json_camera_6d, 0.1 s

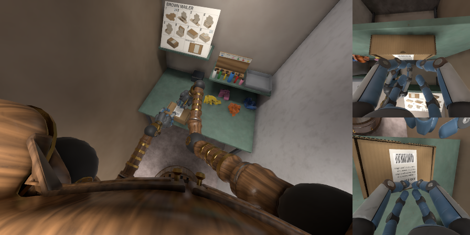R 41 -116 1053, -43 37 83, -27 -92 27, 16, tips 0 -20 181, 16 0 179, 0 16 179, -26 2 183. L -49 -26 971, 39 -40 83, -80 30 52, 44, tips 0 32 180, 30 0 179, 0 -31 179, -32 0 179. Base. Head 10 60. Camera 958, 0 -50 -87
{"right": {"position": [0.041, -0.116, 1.053], "rotation": [-0.864, 0.103, -0.492, -0.265, -0.925, 0.273], "gripper": 0.016, "thumb": [0.000, -0.020, 0.181], "index": [0.016, 0.000, 0.179], "middle": [0.000, 0.016, 0.179], "ring": [-0.026, 0.002, 0.183]}, "left": {"position": [-0.049, -0.026, 0.971], "rotation": [0.458, 0.865, 0.204, -0.799, 0.300, 0.521], "gripper": 0.044, "thumb": [0.000, 0.032, 0.180], "index": [0.030, 0.000, 0.179], "middle": [0.000, -0.031, 0.179], "ring": [-0.032, 0.000, 0.179]}, "base": [0.000, 0.000, 0.000], "head": [0.179, 1.049]}

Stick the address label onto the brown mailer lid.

{"right": {"position": [0.039, -0.120, 1.041], "rotation": [-0.862, 0.109, -0.495, -0.272, -0.924, 0.270], "gripper": 0.013, "thumb": [0.000, -0.016, 0.179], "index": [0.016, 0.000, 0.179], "middle": [0.000, 0.016, 0.179], "ring": [-0.025, 0.001, 0.183]}, "left": {"position": [-0.083, -0.054, 0.961], "rotation": [0.436, 0.889, 0.140, -0.824, 0.331, 0.460], "gripper": 0.060, "thumb": [0.000, 0.040, 0.179], "index": [0.040, 0.000, 0.179], "middle": [0.000, -0.040, 0.179], "ring": [-0.040, 0.000, 0.179]}, "base": [0.000, 0.000, 0.000], "head": [0.178, 1.048]}
